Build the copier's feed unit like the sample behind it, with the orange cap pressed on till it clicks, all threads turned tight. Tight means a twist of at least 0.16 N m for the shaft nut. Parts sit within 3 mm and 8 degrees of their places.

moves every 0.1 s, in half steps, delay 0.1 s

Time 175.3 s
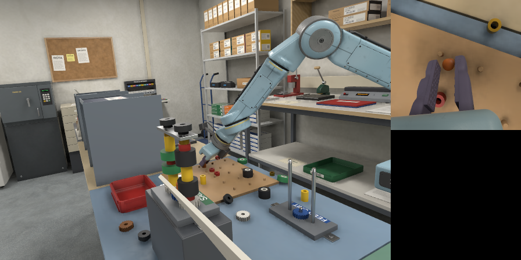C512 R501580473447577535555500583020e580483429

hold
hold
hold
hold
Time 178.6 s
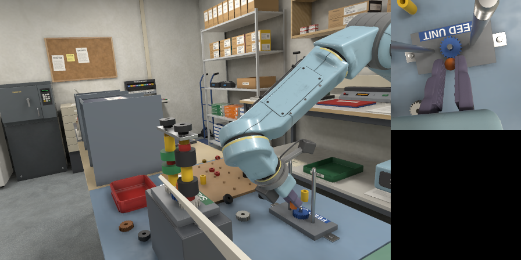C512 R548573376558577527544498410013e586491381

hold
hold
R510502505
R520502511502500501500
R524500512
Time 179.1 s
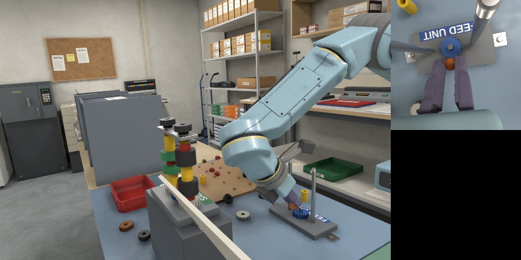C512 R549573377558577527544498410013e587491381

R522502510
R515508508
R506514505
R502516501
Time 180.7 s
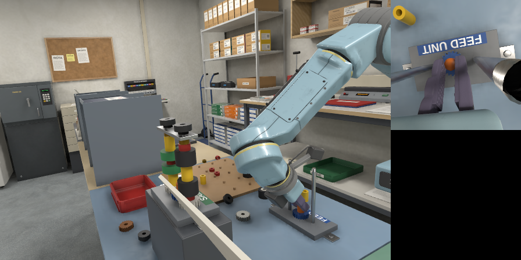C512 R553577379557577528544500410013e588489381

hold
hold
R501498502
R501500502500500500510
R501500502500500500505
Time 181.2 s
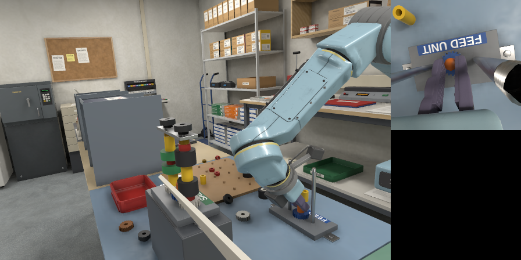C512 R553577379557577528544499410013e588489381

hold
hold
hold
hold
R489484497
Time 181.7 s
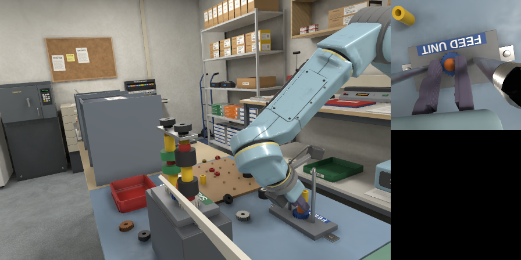C512 R554577379557577527544499410018e588489381

R476468490500502500500
R456462492501512502500
R443470496499526504500
R430488504498542507500
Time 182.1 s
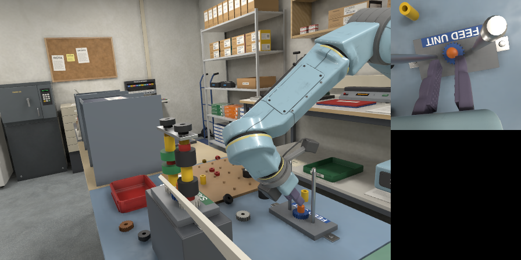C512 R549572378558578525541500409018e587490382

R426502511498554509521
R423510516499560511500
R424510518499560513500
R424510518499558513500
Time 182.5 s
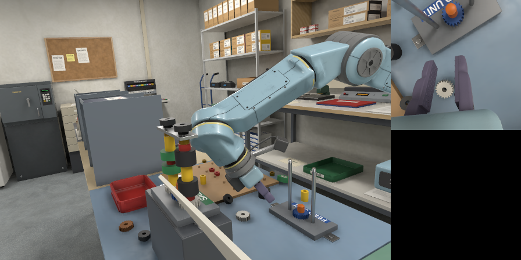C512 R533571380558581504505501400030e578500391

R427510515501554510500
R441508513502544508500
R459506510502532506500
R480502504499518504500
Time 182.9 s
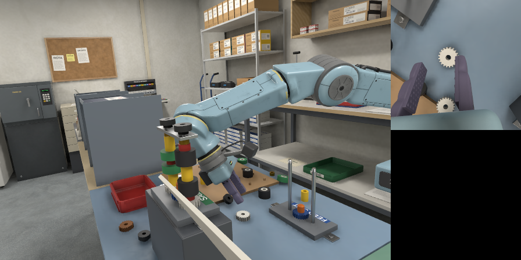C512 R517573383548586483465501406039e572512401

hold
R500500500
hold
R502504499
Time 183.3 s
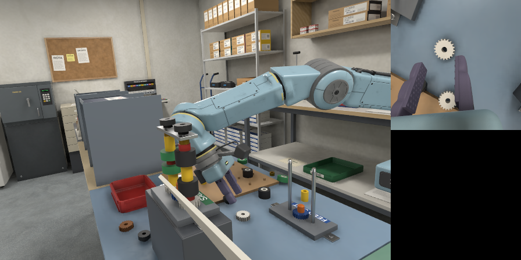C512 R516573384546587480460500408039e572512401

R512518497
R521534494502500499500
R521540494
R513538496
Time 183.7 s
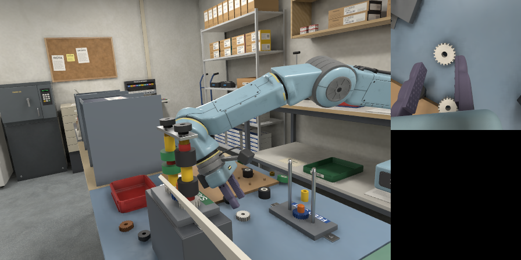C512 R518577383546587480460500408039e572510399

R506532500501500502500
R502524499e499510490
R500512500
hold
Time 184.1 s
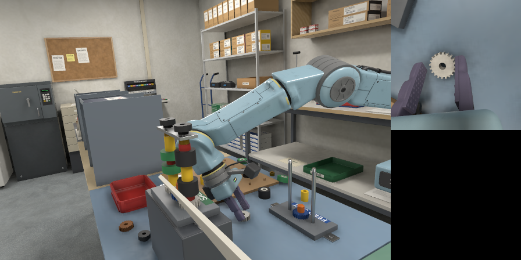C512 R520584383545587481460501408039e573511397

hold
hold
hold
R500500500500500500461
hold
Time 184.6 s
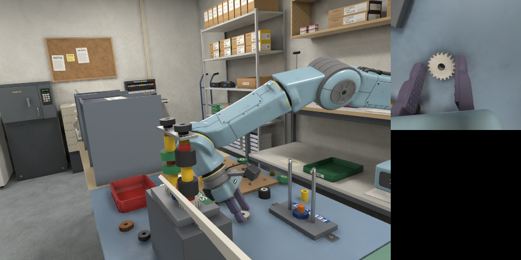C512 R520584383545587481460501408038e573511397

hold
hold
hold
hold
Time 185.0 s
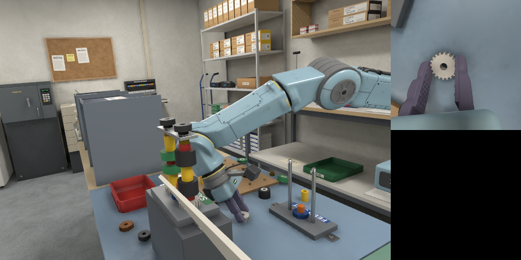C512 R520584383545587481460501408029e573511397

hold
hold
R502478499
R507454502500502500500
R521434507500512500500
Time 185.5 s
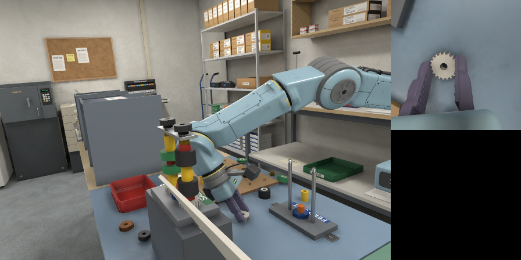C512 R520583383545587481460501408029e573510397

R539428512499520498500
R554418515500526500500
R563414517500530500500
R564412519500532500500e567390495
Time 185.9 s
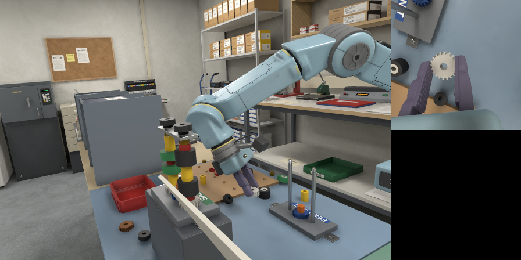C512 R527568385542587475448500414029e580491396

R560418520500532500500
R550432515499526498500
R536450510499518498500
R516476506
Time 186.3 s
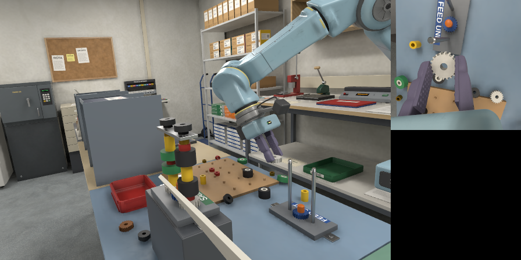C512 R540550389535587465430500429029e594469396

R504494501500502500500
R500502500
hold
R503500497
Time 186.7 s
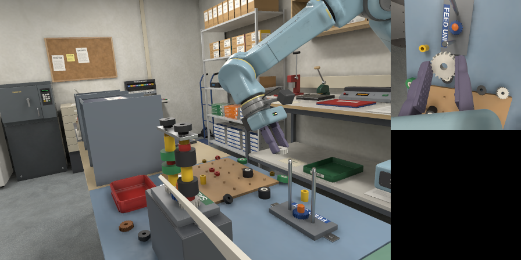C512 R542547389534587464427500431029e597466397

R514504483
R525510470502502499500
R522512475
R509512489
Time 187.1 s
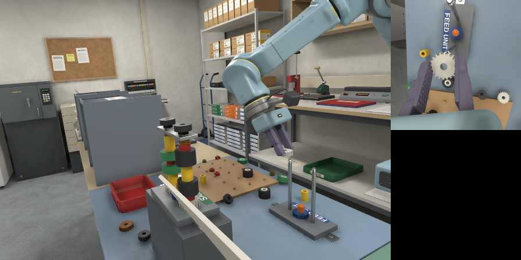C512 R545548386534587464427500432029e599465394

R502514499
R499516498
R499516498
R500518500
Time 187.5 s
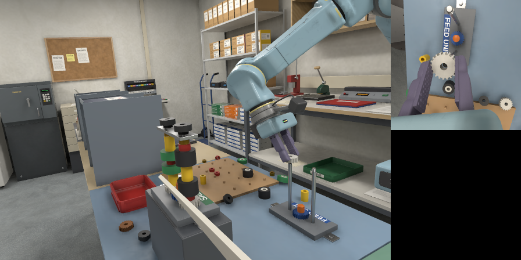C512 R546552384534587465427501432029e599466393

R501532502
R501550502
R498564501
R498568501
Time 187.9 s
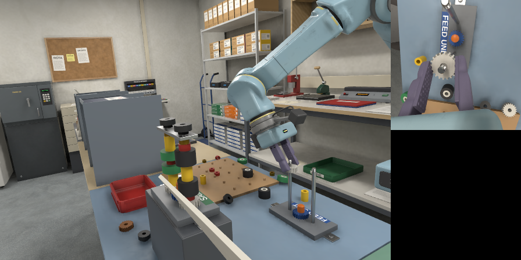C512 R546558385534587465427501432029e596469392

R500570500e475540486
R500568500e477540486
R500558500e478536490
R501546502
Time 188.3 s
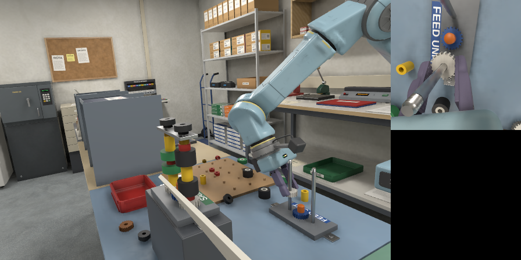C512 R546573385534587465427501432029e591477390

R501532502
R500524500
hold
hold
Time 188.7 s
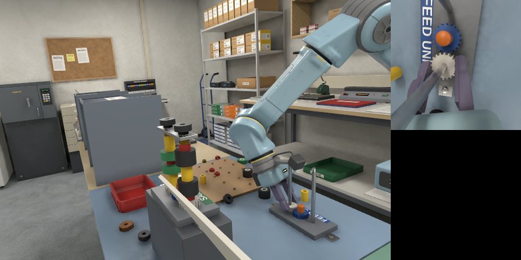C512 R546581385534587464427501432029e588482389

R500502500
hold
R500502500500500500510
R500502500500500500505
hold
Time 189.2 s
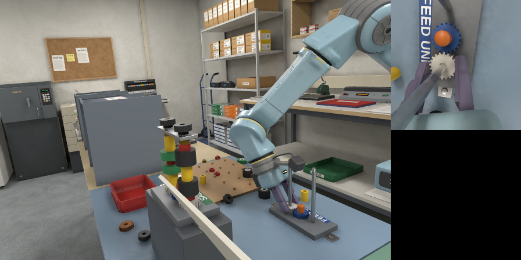C512 R546582385534587465427501432040e588482389

hold
hold
hold
R490484509
R480466518500498500500
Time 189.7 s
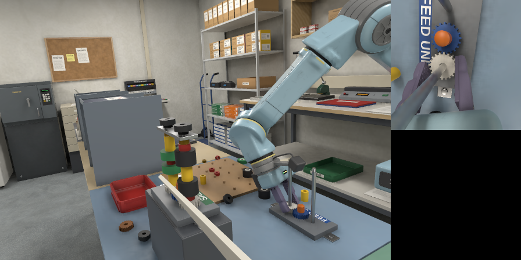C512 R546582385534587465427501432035e588482389

R477456529498486499500
R482458532498470499500
R486466531497456497500
R491476528496444495504
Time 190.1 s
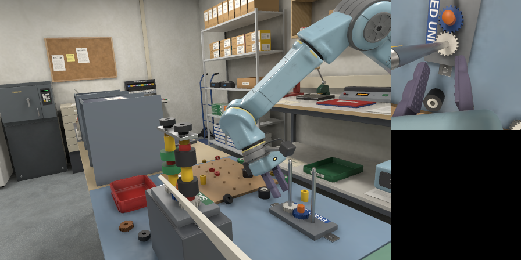C512 R542574390538587468435500424035e587481394

R491486526496440495500
R490488522496440495500
R488490516498440494500
R484494511500440494500
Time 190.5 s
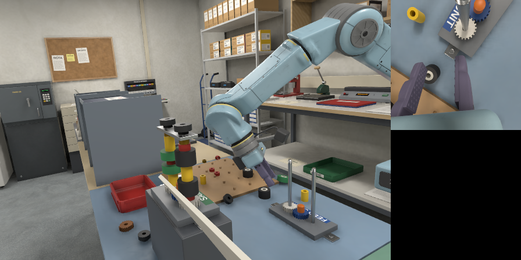C512 R540569396552584485473500404039e583484399

R481496507501440496500
R479500508501442496500
R478500504503442495500
R478502502505440494500
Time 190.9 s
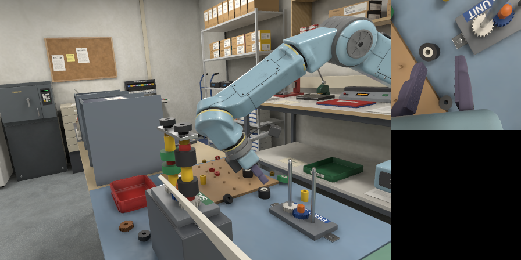C512 R536568398556582510517500401039e580490398

R475504499505440494500
R472506498505440494500
R470508496505442496500
R469508494508440498500
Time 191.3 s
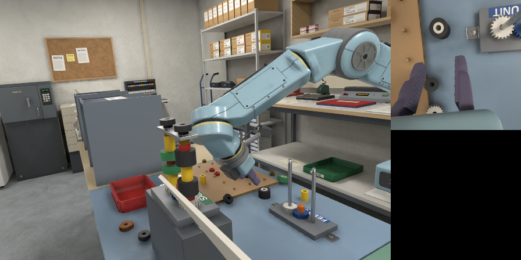C512 R530569398548579539562501422039e579497391

R467508493508440498500
R466508491508440498500
R465508494508440500500
R465510494509442502500
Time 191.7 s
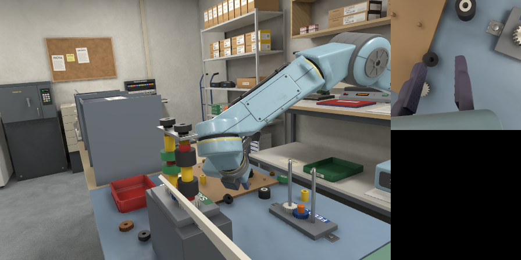C512 R523571397530575559588502452039e581499386

R463508494509440502500
R464508492509440502500
R464508492509444504500
R467508493509448504500
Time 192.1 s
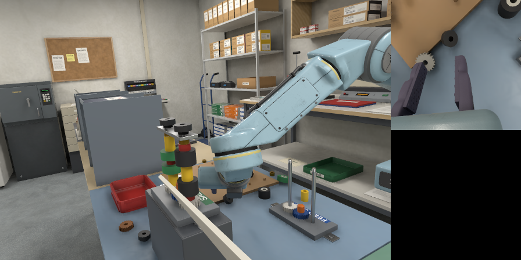C512 R516572395500571570600504495039e584497381

R474506495507458504500
R482504497503470503500
R491504498501484502500
hold
